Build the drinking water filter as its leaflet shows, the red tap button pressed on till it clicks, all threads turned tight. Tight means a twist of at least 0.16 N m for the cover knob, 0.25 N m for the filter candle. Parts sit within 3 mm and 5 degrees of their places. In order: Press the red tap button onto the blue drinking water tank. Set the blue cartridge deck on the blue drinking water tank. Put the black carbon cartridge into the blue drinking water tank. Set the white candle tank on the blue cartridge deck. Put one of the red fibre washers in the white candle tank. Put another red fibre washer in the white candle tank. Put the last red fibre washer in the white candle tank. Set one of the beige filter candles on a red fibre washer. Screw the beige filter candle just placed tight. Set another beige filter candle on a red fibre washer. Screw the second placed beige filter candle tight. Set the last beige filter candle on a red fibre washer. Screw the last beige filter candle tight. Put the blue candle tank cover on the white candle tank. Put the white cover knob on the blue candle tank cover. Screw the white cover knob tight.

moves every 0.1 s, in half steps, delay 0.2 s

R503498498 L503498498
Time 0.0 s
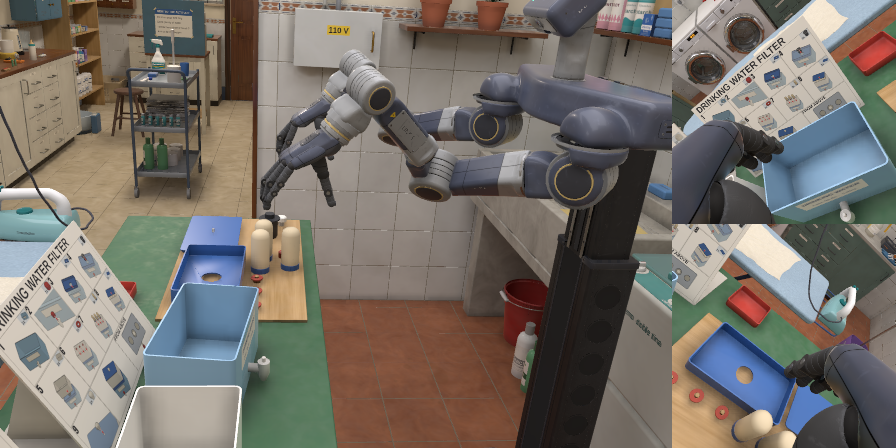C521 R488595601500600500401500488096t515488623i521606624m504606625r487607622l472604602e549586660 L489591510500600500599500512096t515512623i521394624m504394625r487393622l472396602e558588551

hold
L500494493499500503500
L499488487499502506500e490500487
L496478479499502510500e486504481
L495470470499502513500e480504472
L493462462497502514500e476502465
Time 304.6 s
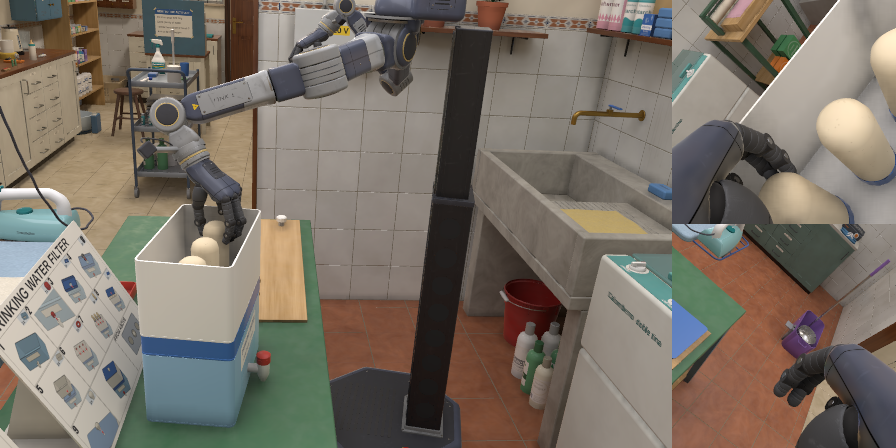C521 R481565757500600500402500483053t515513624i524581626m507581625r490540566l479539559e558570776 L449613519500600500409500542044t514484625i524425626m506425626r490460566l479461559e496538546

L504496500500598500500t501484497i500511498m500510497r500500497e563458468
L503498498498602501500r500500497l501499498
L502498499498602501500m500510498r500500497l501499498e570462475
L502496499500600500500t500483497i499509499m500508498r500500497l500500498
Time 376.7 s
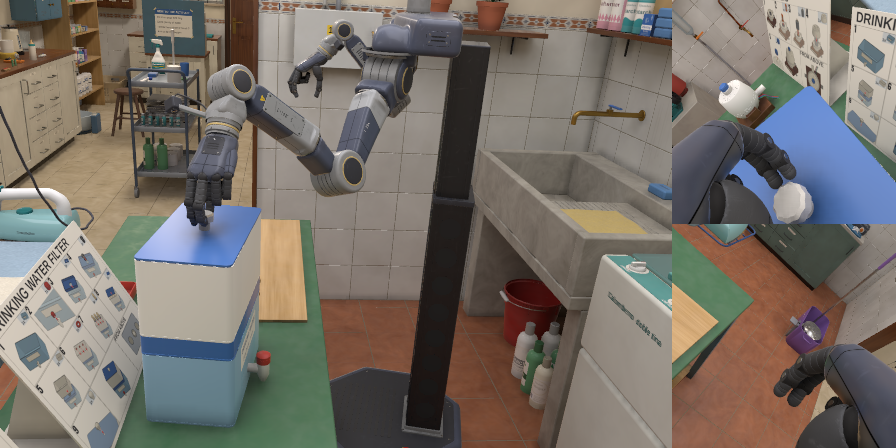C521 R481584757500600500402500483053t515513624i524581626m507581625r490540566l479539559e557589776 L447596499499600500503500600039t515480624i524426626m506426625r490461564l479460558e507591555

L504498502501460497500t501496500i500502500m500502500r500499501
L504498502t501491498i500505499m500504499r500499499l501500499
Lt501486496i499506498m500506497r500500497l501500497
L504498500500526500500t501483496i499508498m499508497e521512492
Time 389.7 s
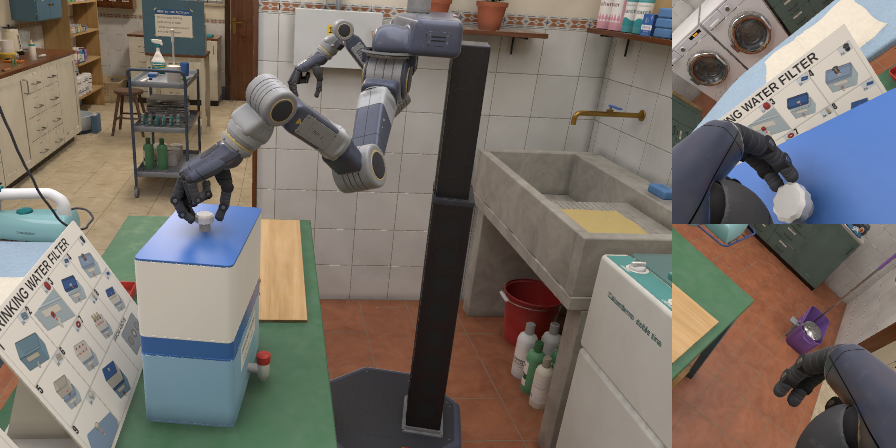C521 R481584757500600500402500483053t515513624i524581626m507581625r490540566l479539559e557589776 L448596499501600500597499523035t515478624i524429626m506428626r490458556l478458551e518585547

L501500502500394500500r500501504l501502506
L501500502500392500500r500500503
L501498502500392500500r500500502l500500503e449484506
L500498500499392498500r500500502l500500502
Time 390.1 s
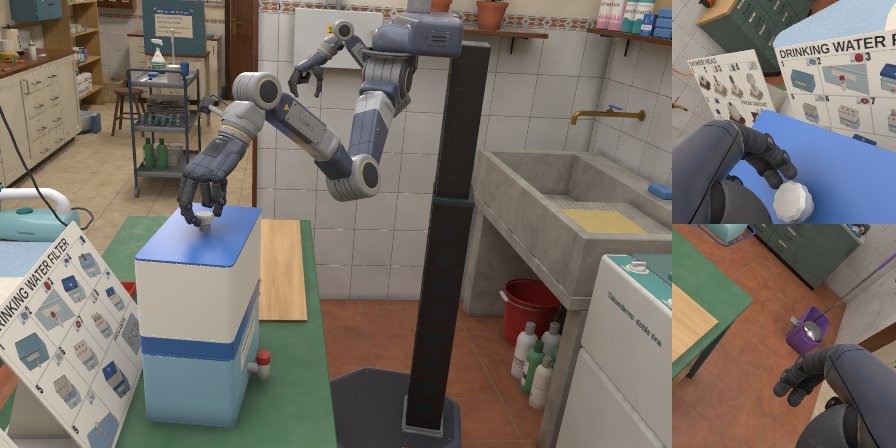C521 R481584757500600500402500483053t515513624i524581626m507581625r490540566l479539559e557589776 L448596499499600501550500586039t515480624i524426626m506426626r490460562l479460557e515592553

L502498499501392497500r500500502
L503498501501400497500t500496500i500506499m500505499r500500503
L504498502501438497500t500490500i500507499
L504498502499476498500m500505500
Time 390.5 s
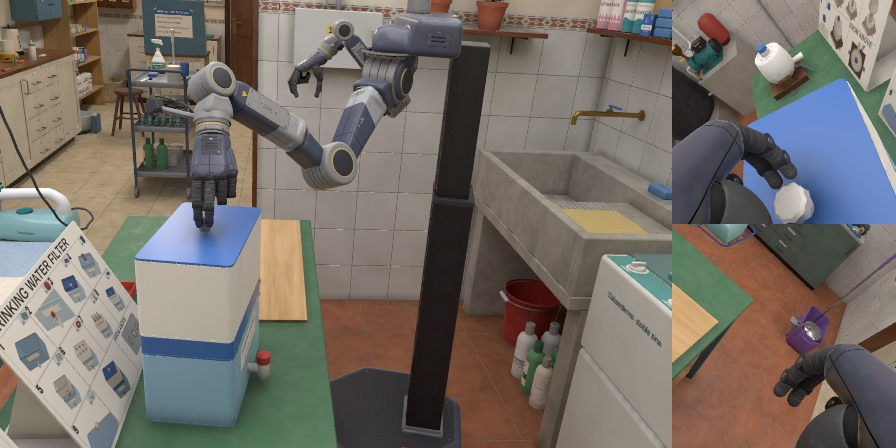C521 R481584757500600500402500483053t515513624i524581626m507581625r490540566l479539559e557589776 L447596499499600500472499596039t515480624i524426626m506426626r490460564l478461559e502587554

L506500501500496500500t500499500i499500500m500504500
L506500501500508500500t501495499i499502500m500502500
L503500501502534499500t501484495i499508498m499507497r500499498l501500498
L503500501502562499500t502473491i498513497m499511496r500500497e544528491
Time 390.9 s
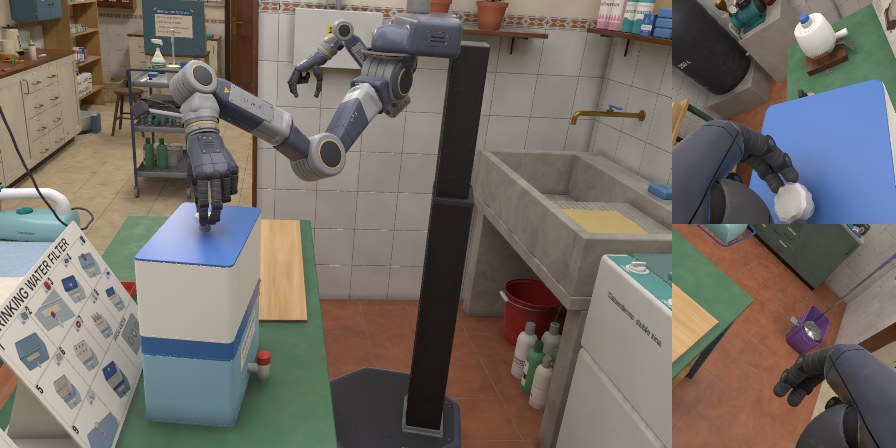C521 R481584757500600500402500483053t515513624i524581626m507581625r490540566l479539559e557589776 L447596499499600500455500589030t515476625i524431625m507431625r490460566l478461559e496583555

L503500501500576500500t502471490i498515496m499512495r500500497l501500497
L503500501498578501500i498516496m500513495r500500497
L503498501501578502500t501472490r500500497l500500498
L503498501501576502500r500500497l500500498e545514493
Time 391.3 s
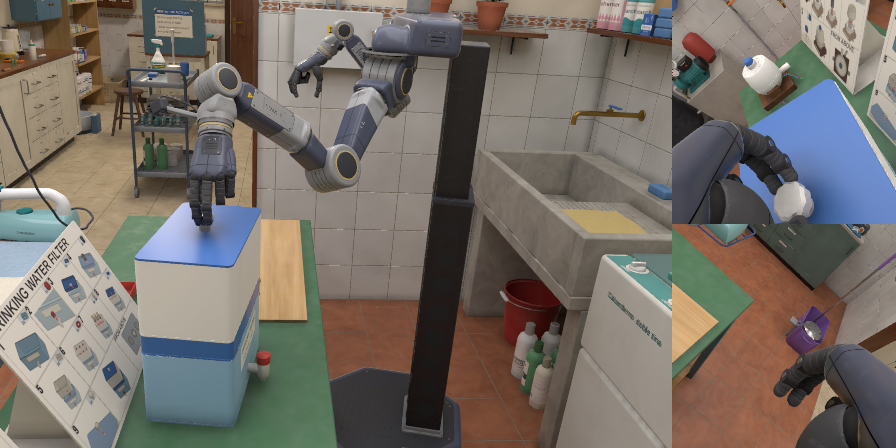C521 R481584757500600500402500483053t515513624i524581626m507581625r490540566l479539559e557589776 L447596499500600500500500600026t516473624i524432625m505432625r490460563l479461557e504588554

L503500501498568501500r500500497l500499498
L503498501498558501500
L503498501501556502500t500472489r500499497l500499498
L503498501501552502500
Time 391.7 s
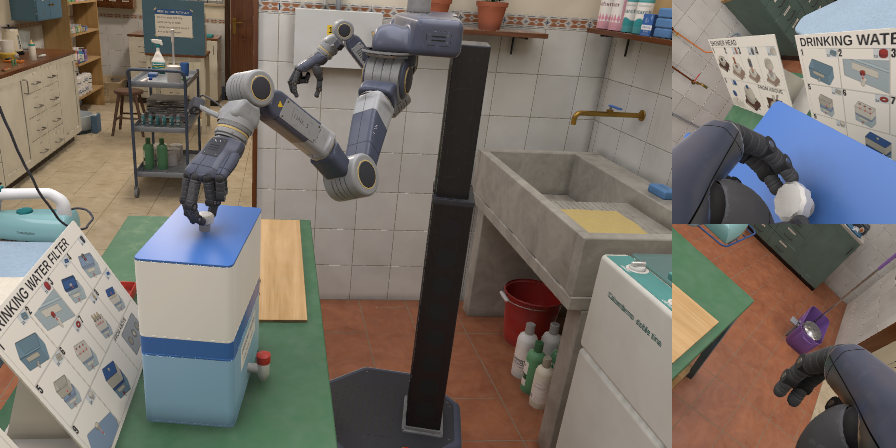C521 R481584757500600500402500483053t515513624i524581626m507581625r490540566l479539559e557589776 L448596499500600499551500586026t517473624i524432626m506433625r490460560l479460554e514592553

L501498502500532500500t496472490i498516495l500499498
Lr500499499
hold
Lt493473490m500510496r499499499
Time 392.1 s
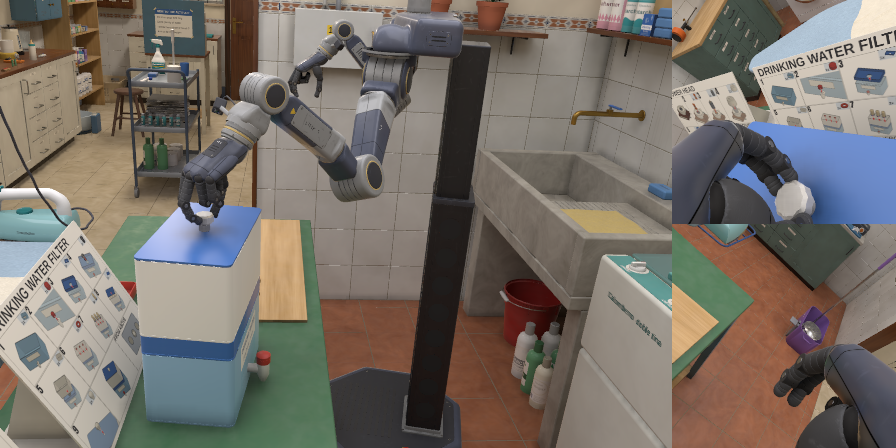C521 R481584757500600500402500483053t515513624i524581626m507581625r490540566l479539559e557589776 L448596499500600500574500567025t520473624i523432626m506434625r490459557l478459552e517592552

L501498502500506500500
L501498502500522500500t492474490i499515495r499499499
L503498501500536500500
L503498501501526502500
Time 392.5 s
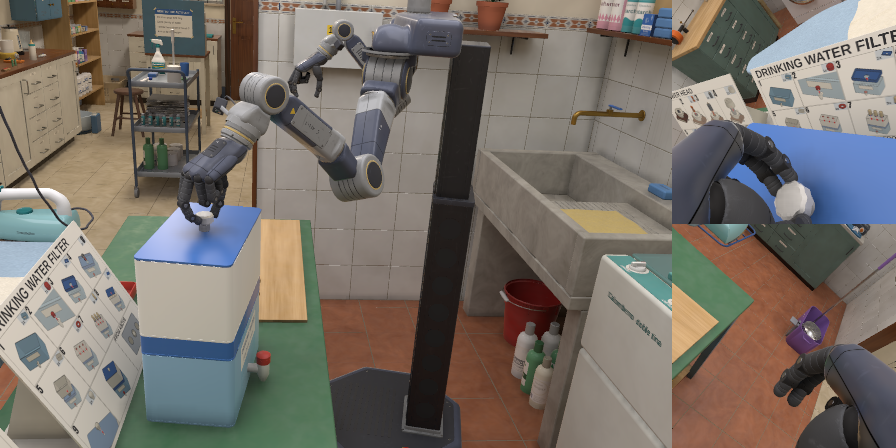C521 R481584757500600500402500483053t515513624i524581626m507581625r490540566l479539559e557589776 L448596499500600500576500565025t519473624i523432626m505433625r490458556l478459551e517592552

L503498501501510502500
Lt491473490i499516496m501511496r500499500
hold
L501498502500500500500
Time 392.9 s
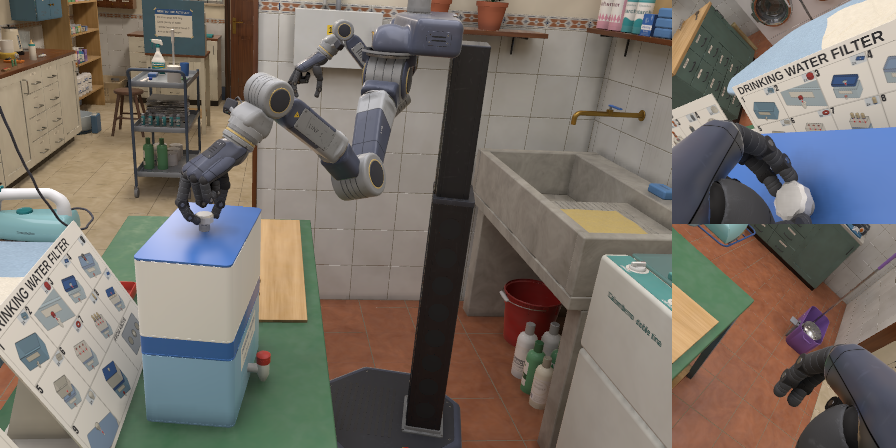C521 R481584757500600500402500483053t515513624i524581626m507581625r490540566l479539559e557589776 L448596499500600501584500554025t519473624i523432625m505434625r489458556l478458551e518591551

L504498502500490500500
L506498501500480500500t489473490i498515495m501510496
L508498505500482500500t490474491
L513498509t491475491i498514496e510506501
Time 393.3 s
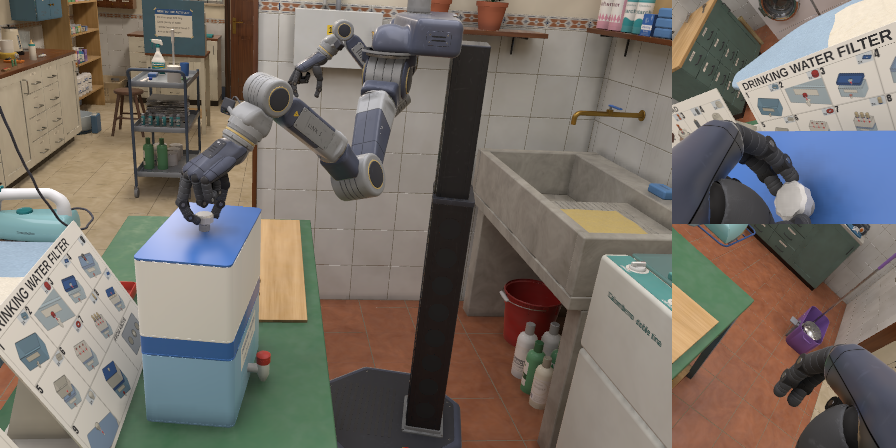C521 R481584757500600500401500483053t515513624i524581626m507581625r490540566l479539559e557589776 L448596499500600500581500559025t518473624i524432626m506433625r490457556l478458551e518591551

L515498509
L516498511
L514498508500500500500i498516495m500514495
hold
